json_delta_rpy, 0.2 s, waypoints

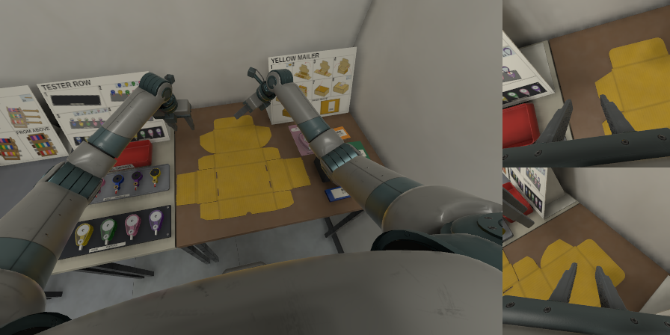R 786 -109 136, 38 47 -80, 67 -73 -12, 40. L 759 138 131, 30 -6 -95, -15 -99 1, 60. Base. Head -12 58. Camera 125 -14 762, 51 -11 -85, -21 -98 0

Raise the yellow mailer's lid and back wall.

{"right": {"position": {"x": -20.1, "y": 1.3, "z": -60.1}, "rotation": {"roll": 1.0, "pitch": -7.5, "yaw": 7.4}}, "left": {"position": {"x": 21.2, "y": -48.3, "z": -54.1}, "rotation": {"roll": -1.4, "pitch": 2.5, "yaw": 4.5}}}
